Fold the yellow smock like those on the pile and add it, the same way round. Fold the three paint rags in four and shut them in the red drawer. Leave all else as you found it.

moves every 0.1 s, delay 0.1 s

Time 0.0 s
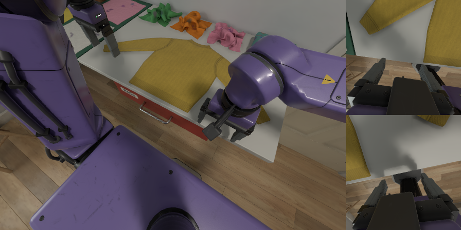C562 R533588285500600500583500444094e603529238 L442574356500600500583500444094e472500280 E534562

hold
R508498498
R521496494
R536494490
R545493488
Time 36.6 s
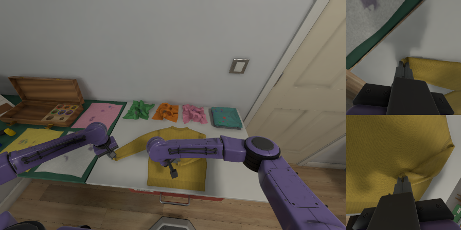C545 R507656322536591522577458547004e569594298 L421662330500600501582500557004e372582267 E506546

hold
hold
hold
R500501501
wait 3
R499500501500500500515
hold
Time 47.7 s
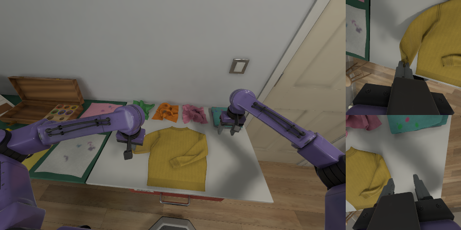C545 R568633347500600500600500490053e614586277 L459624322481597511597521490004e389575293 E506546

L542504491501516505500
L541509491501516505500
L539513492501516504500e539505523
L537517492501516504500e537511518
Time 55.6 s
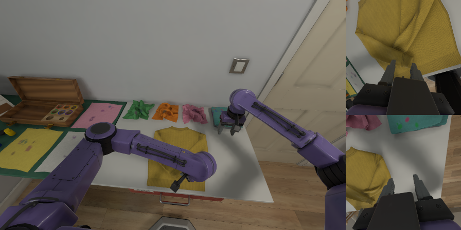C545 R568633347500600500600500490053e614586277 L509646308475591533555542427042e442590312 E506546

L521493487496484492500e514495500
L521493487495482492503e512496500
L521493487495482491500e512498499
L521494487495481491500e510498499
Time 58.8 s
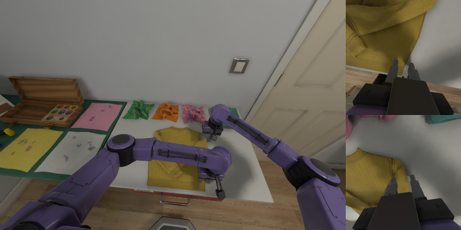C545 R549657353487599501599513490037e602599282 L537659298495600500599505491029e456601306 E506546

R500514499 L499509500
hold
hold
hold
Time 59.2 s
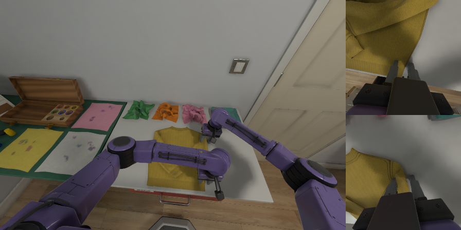C545 R549662353487599502599513491037e602601282 L537663299495600501599505490029e457603306 E506546

hold
R499504500
R497504500499500501492 L498503501500500500494
R496504500 L497503501
R495503501500500501490 L496503501500500500494
R494503501500500501493 L496503501
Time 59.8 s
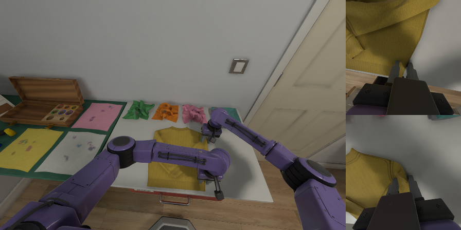C545 R548662353487599501599513491029e601601283 L537662299495600501599505490022e456603306 E506546

R494503501500500501495 L496503501500500500494
R495503501 L496503501
R495503501500500500491 L497503501499500500497
R496502501 L496503501
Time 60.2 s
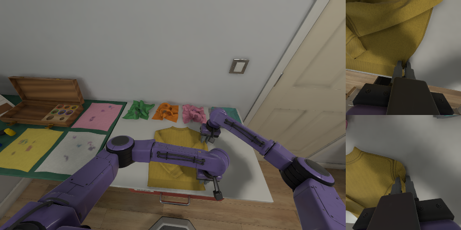C545 R547662353486599501599514491015e601601283 L536662299495600501599505490011e455603307 E506546

R498503500500500500497 L497503501500500500497
R498503500e498505499 L497503501
R498503500 L497503501500500500503
hold
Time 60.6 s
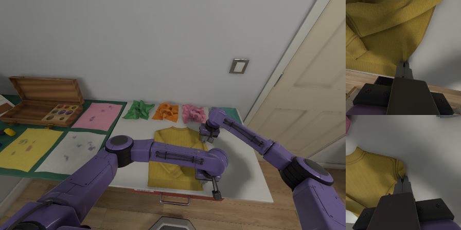C545 R546662353486599502599514491004e600602283 L535662299495600501599505490003e454603307 E506546

hold
R499503500500500499490
hold
hold
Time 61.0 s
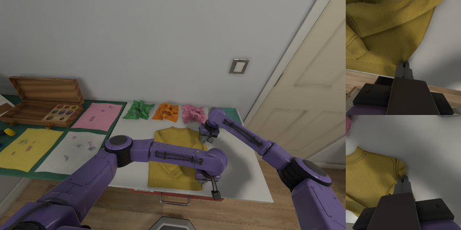C545 R545662353486599502599514491004e600602283 L535662299495600501599505490004e454603307 E506546

R500503500499500500500
hold
hold
hold
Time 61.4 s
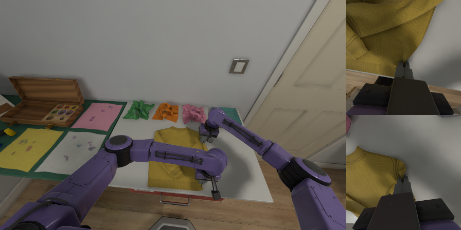C545 R545662353486599502599514491004e600602283 L534662299495600501599505490004e454603307 E506546

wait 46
R497498501500500498500 L497500501500500498500
R495493502500500495500 L495496501499500495500
R491487502499500493500 L494492500499500492500e479506501
R490484502499500492500 L493489500499499491500e476507500
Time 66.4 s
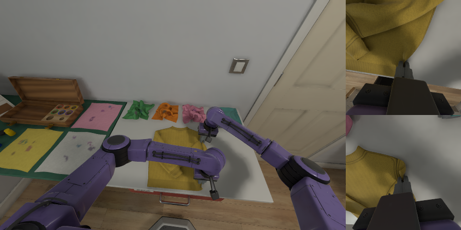C545 R544661353489599501599511491004e598601284 L533661299499600500599501490004e451603307 E506546

R488483501499500491500 L492488499499500490500
R487484502499500491500 L491489500499500490500
R486486503499500489500 L491491500499500488500
R484488503499500488500 L490493500499500487500
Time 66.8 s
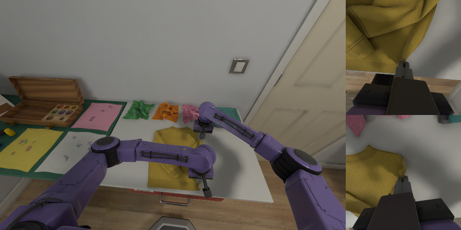C545 R539655354500600500600500490004e594597289 L531657298512599499599488490004e442605307 E506546

R481489503499500486500e468490516 L488493500499500485500e461514489
R478490502499500486500 L487494499498500484500
R477491502499500485500 L487495500498500483500
R478493502499500485500 L487496501499500483500
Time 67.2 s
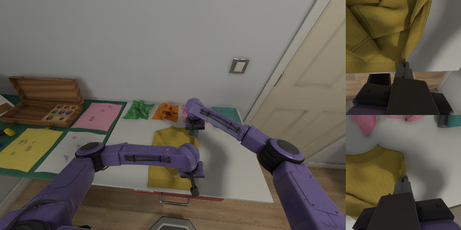C545 R532651355517599498598483490004e583593295 L526655298530595497595469491004e428609304 E506546

R481496502499500486500 L488498501499500484500
R483500501499500488500 L490499501499500485500e466512477
R486507501499500489500 L492503501498500486500
R487511500500500491500 L494507501499500488500
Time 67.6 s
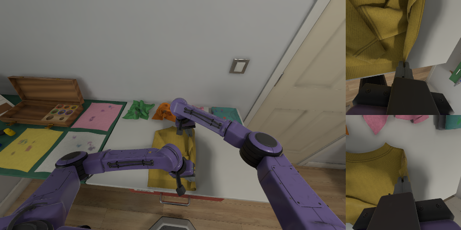C545 R526650356533594496594466491004e568589298 L522654299549587495587451491004e414613297 E506546

R489514500500500492500 L495510501499500489500
R491514500500500493500 L496509501499500490500
R495510500 L497507500
hold
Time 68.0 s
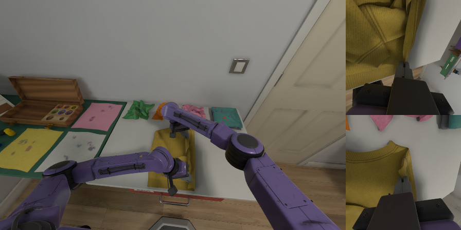C545 R522655356543590495590457491004e555590298 L521657299560579494579439492004e405617289 E506546

hold
hold
hold
L500500500
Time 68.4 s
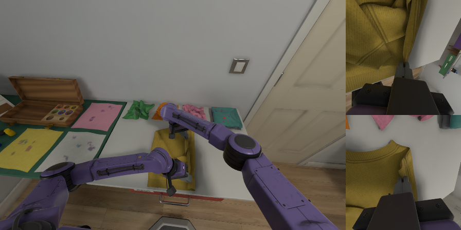C545 R521655356543590496590457491004e553591298 L520658299561579494579439492004e404617288 E506546

hold
hold
hold
R500500499
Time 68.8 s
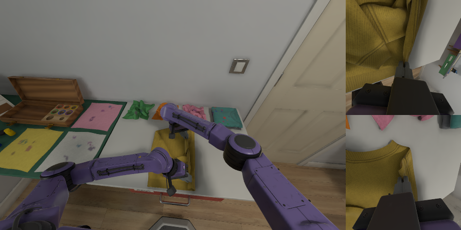C545 R521655356543590496590457491004e554591298 L520658299561579494579439492004e404617288 E506546

hold
hold
hold
R500500500500500500510 L500500500500500500509
hold
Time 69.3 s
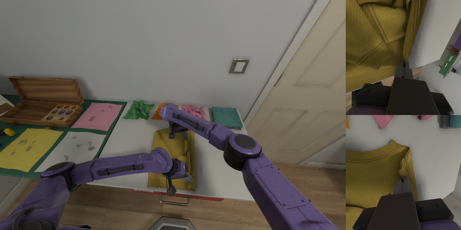C545 R521655356543590496590457491004e554591298 L520658299561579494579439492004e404617288 E506546

hold
hold
R499500500500500499508 L499500500500500500509
R496500500e493504498 L496500500
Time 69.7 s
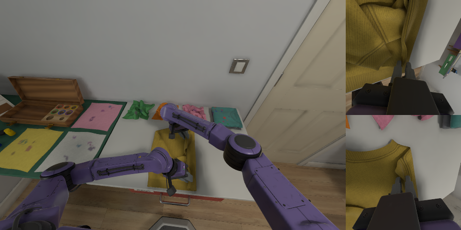C545 R521655356543590496590456491022e554591298 L520658299561579494579439492022e404617288 E506546

R492500501 L493499500
R487500501 L489499501
R485500501 L486499501e488497493
R483500501 L485499501
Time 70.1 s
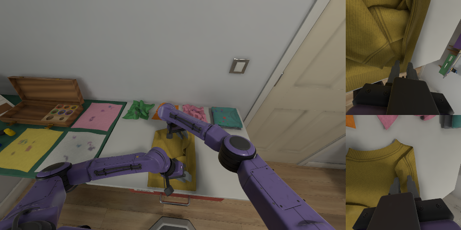C545 R518655356544590495589456491022e550591297 L517657300561579494579439492022e402616288 E506546

R484501502 L486499501
R485501502 L487498501
R488495501 L485493502
R491483500 L479484505
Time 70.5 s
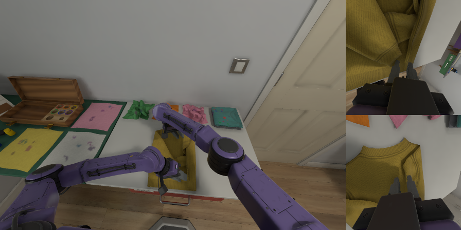C545 R512656357544590495589456491022e540591295 L512657300561579494578439492022e397614285 E506546

R494473501 L473477508
R497469501500499501500 L468474511e474476488
R500471500500500503500e520490508 L464476515500500503503e476475488
R503474498500500507500 L460480519500500507500e481475492
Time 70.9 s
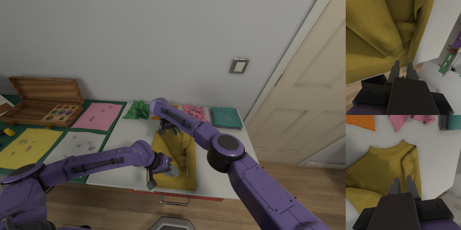C545 R510646357543590496590456491022e539587295 L502649303561579494579439492022e389607283 E506546

R508478496501500511503 L458484525501500512504e486475498
R515479494501500513500 L457486531501500515500e491477502
R523481490501500513500 L456487537501500516503e496479506
R531482487500500513500 L456488543501500516500e501484509
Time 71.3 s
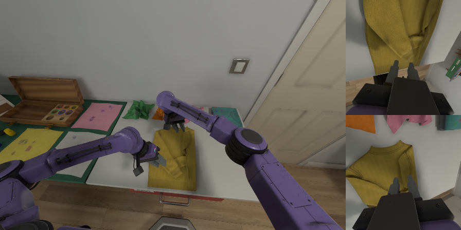C545 R513638355531595498595469491025e555585299 L486643313549587495586450492030e383598281 E506546

R537484485500500513503 L457490548501500516503e506488513
R543487483500501513500 L460492551501500516500e509491516
R547490481500501513500 L463493553501500515500e512491519
R549493481500501512500 L466495553501500514500e515495520
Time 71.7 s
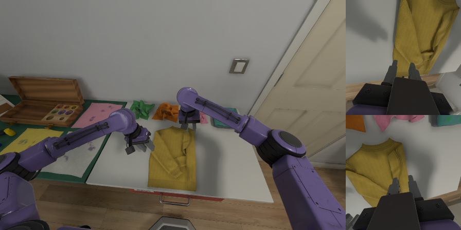C545 R527632350515599500598485490028e580585297 L471639330532595497594468491033e384593284 E506546

R548495481500500510500 L470497551501500513504
R546498482500500509500e550507470 L474499547502500512500
R536499486499500506503e536507475 L480499536502500509500
R521500492 L489500521501500506500
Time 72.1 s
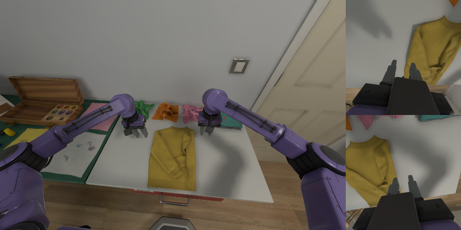C545 R544630343502600501600498490028e601587287 L461638348517598498598483490037e390591291 E506546

R507501497499500501500 L496500508
hold
hold
hold
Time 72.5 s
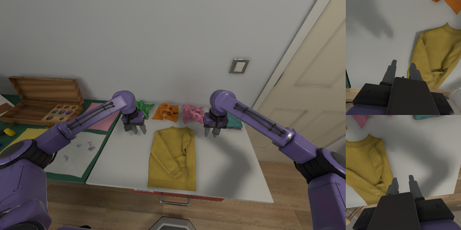C545 R547630342500600500600500490031e606589283 L459638352514599498599486490037e392590294 E506546

hold
hold
hold
R492500493 L504502501
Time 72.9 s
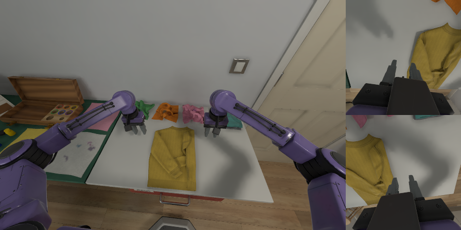C545 R547630342500600500600500490031e606589283 L459638352514599498599486490037e392590294 E506546

R484500486 L508503503
R477501480 L511504504
R474502479500500499500e493500505 L512505504
R471503478e490501507 L513506504
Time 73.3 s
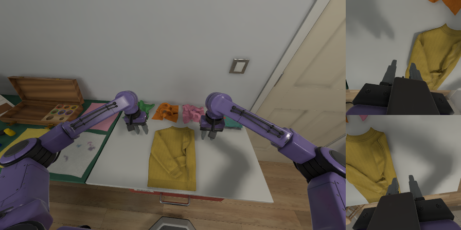C545 R541631337500600500600500490031e606588284 L462639353514599498599486490037e394590295 E506546

R469505477e488502508 L513507505
R468506476499500499500e487500509 L513508505
R466507476e484502510 L514509505
R464509476e481502511 L514510504
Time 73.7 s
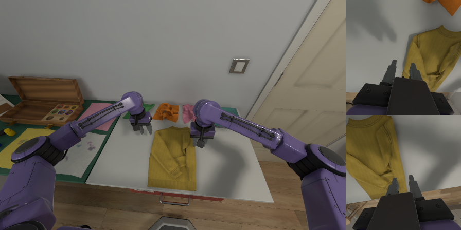C545 R530632329502600500599498490031e602588287 L467641355514599498599486490037e398592298 E506546

R463510476e479504511 L513510504
R462512476500500499500e477505511 L512510504
R461513477e472505512 L511511504
R461514478e470506511 L511512504
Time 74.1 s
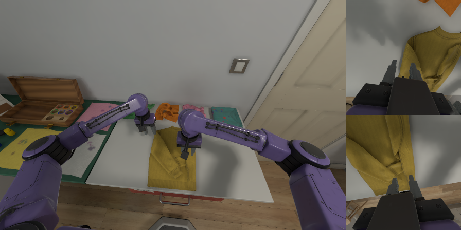C545 R516636320503600500599497490031e594589291 L472645356514599498599486490037e402594300 E506546

R461515479e469507510 L510513503
R461515481500500500500e467508509 L508513503
R461516482500500499500e465508508 L506513502
R462516483e464508506 L505512501
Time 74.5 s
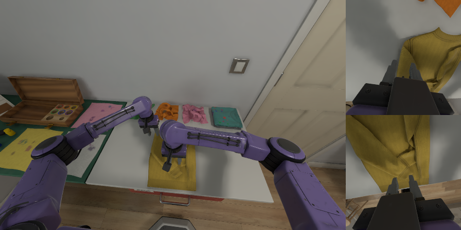C545 R501642313504600500599496490031e583592295 L475650357514599498599486490037e405596301 E506546

R463517484e465508504 L503513501
R463516486500500500500e465509502 L502512501
R463516488e464511500 L501512500
R462517489e463511498 L501512500
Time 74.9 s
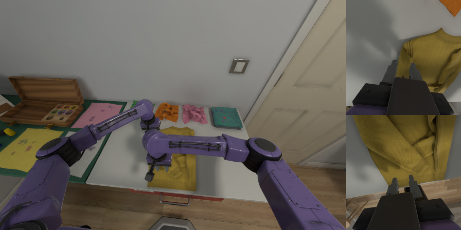C545 R489647308505600499599495490031e570594297 L476654358513599498599486490037e407598302 E506546

R464519490e466512496 L500513500
R473521493e474513494 L500512500
R483522496e484513494 L500512500
R493524499e493516493 L501511500
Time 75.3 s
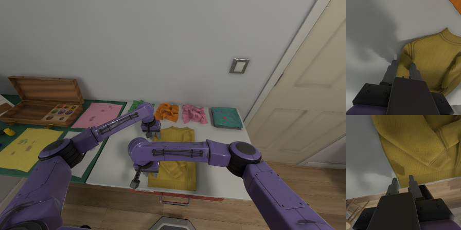C545 R476655304506600499599494490031e557599296 L476659358514599498599486490037e408600301 E506546

R498524500 L500510500
R500518500 L500506500
hold
R501504500500500500497
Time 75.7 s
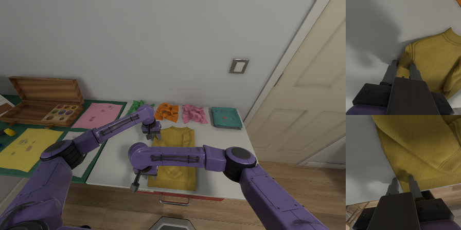C545 R474662304505600500599495490030e554604294 L476662358513599499599487490037e408601301 E506546

hold
hold
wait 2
R502503500 L501503500500500499497
R503503500499500499493 L502503500500500499492
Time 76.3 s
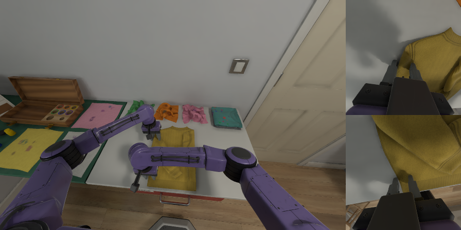C545 R474662304505600500599495490028e555604294 L476662358513599499599487490037e408601301 E506546

R504503500 L504503499
R504503500499500500492 L505503500500500500490
R505503501 L506503499500500500490
R504503501500500500497 L505502500500500500495
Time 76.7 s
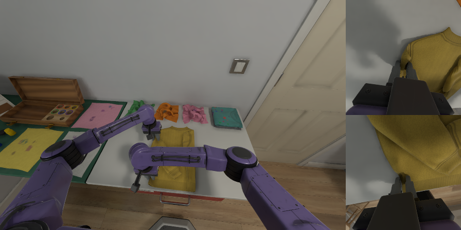C545 R475662304505600500599495490015e556603294 L477662358514599499599486490020e409602301 E506546

R505503501 L504502500
R504503501500500499496 L503502501499500500494
R504503500 L503502500
R504504500499500500497 L503503500500500500497
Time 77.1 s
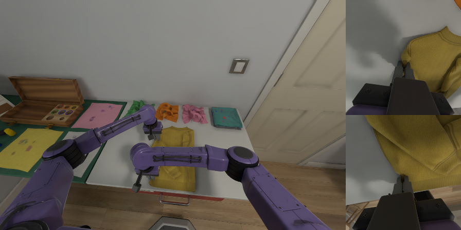C545 R476662304505600500599495490007e557603294 L478662358514599499599486490009e409601302 E506546

L503503500
R504504501 L503503500
hold
hold
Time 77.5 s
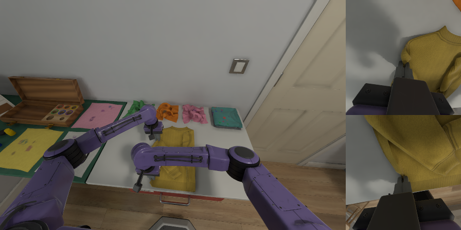C545 R477662304505600499599495490004e558603295 L480662358514599499599486490005e410601302 E506546

R503504501500500499490
hold
hold
hold
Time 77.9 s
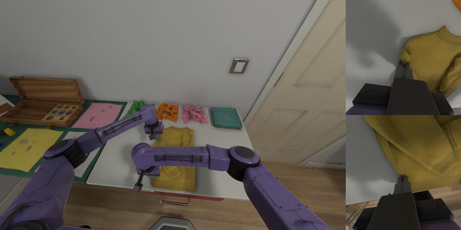C545 R477662304505600500599495490003e558603295 L480662358514599499599486490005e410601302 E506546

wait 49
R504500500500500503500 L503498501500500503500e505501502
R506495499500500506500 L506492501500500505500e509498505
R508491499501500509500 L510487501500500508500
R509488498501500510500e528507496 L512484500501500509500
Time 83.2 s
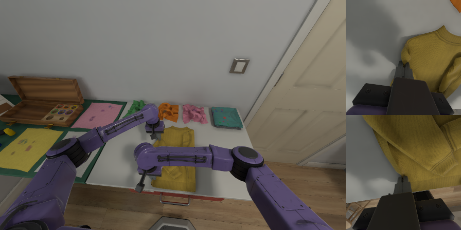C546 R479661303501600500600499490003e561603294 L481660357510599499599490490005e412601302 E506546

R510488497501500511500e530509494 L512484500501500510500
R511489497501500512500e533510492 L513485500501500510500
R512490498501500514500e537512488 L516487500501500512500
R513492498501500517500 L519488499501500514500
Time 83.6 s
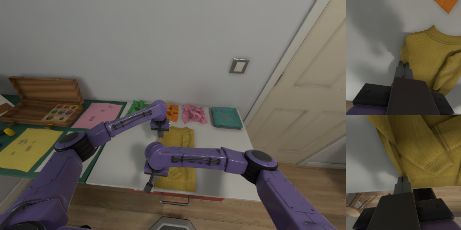C545 R482657303486599502599514490003e571606292 L486655358498600500599502490005e419597307 E506546

R514494498501500518500 L521489499502500516500
R515495498502500519500 L521491498502500517500
R514495498502500519500e542517470 L521493498502500517500
R513497498502500518500e538517467 L519497498501500516500
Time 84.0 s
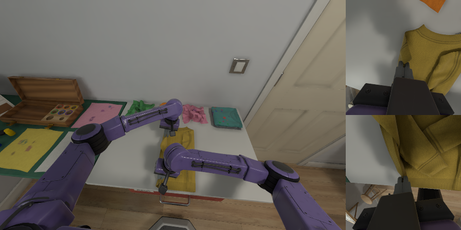C545 R487654302464593504593536491003e586611285 L493651357478597502597522491005e432592311 E506546

R511501499501500517500 L516503498501500513500
R509506500501500515500 L513508498501500511500
R506510500501500513500 L511512499501500509500e530507495
R505511500501500511500 L509513499501500508500
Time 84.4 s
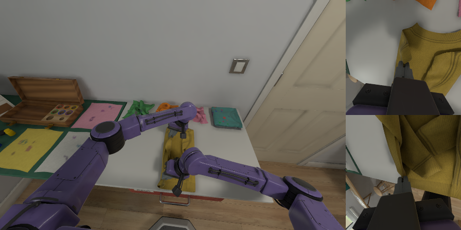C545 R491655301446584505583555492003e599617273 L498652356462592503592538491005e447590312 E506546

R503508500501500507500 L505510499501500505500
R502503500
R500500500500500501500 L500501500
hold
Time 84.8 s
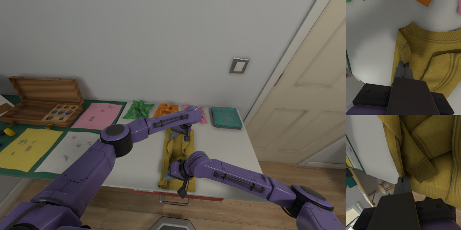C545 R492657302439579506579561493003e603619267 L500655356456590504589544492005e454592310 E506546

hold
hold
hold
hold
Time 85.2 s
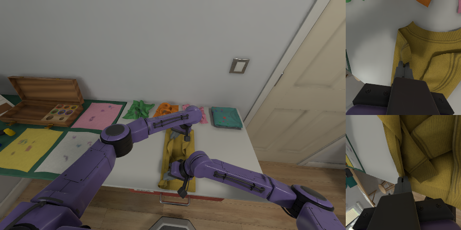C545 R492657302439579506579561492003e604619267 L501655356456590504590544491005e454592310 E506546

R499500500500500500510 L500500500500500500509
hold
hold
hold
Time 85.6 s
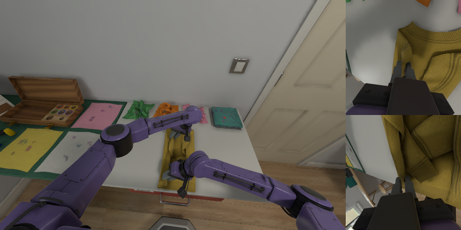C545 R492657302439579506579561492013e604619267 L501655356456590504590544491014e454592310 E506546

hold
R500500499
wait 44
R501500500500500500509 L501500500500500500509
R504500500 L504500499
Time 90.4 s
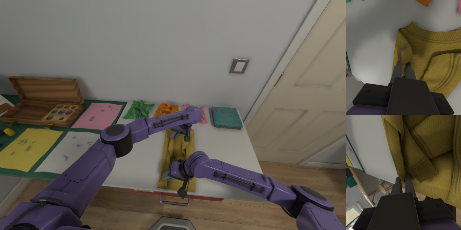C545 R492657301439579506579561492013e604619267 L501655356456590504590544491014e454592310 E506546

R507500499 L508500499
R511499499 L512500499
R513499499 L514500499
R515499499e511496490 L516500498
